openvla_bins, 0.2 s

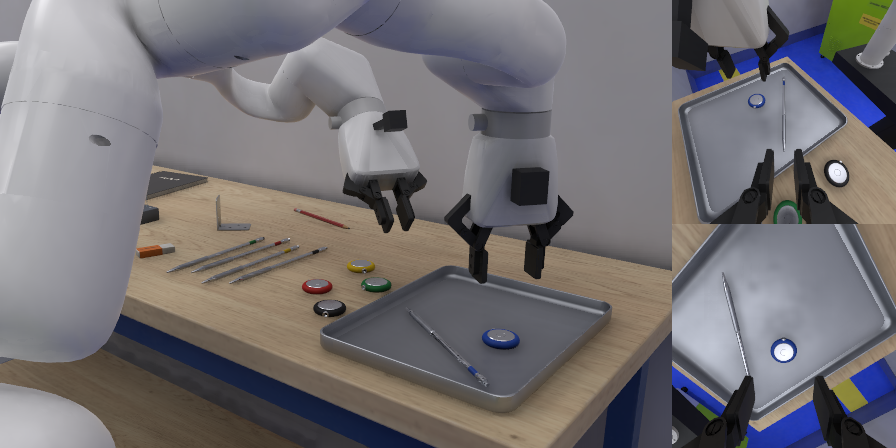R 200 43 838, 1 96 28, 98 -6 19, 60. L 79 -17 975, 23 82 -52, -95 9 -29, 20. Camera 388, 0 -96 -28

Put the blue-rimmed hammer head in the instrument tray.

128 121 125 128 128 128 171 128 128 128 128 128 128 58
